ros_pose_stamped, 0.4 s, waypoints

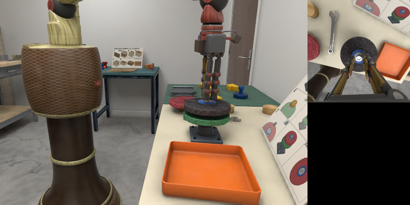R 774 -296 158, -1 1 -100, 47 -88 -1, 28. Camera 800 -1010 324, -27 92 -28, 96 28 0
pose: {position: {x: 0.7739, y: -0.2964, z: 0.1579}, orientation: {x: -0.971, y: -0.240, z: 0.002, w: 0.003}}
gripper: {position: 0.0284}

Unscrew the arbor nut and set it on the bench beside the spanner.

pose: {position: {x: 0.7738, y: -0.2961, z: 0.1576}, orientation: {x: -0.971, y: -0.241, z: 0.002, w: 0.004}}
gripper: {position: 0.0094}
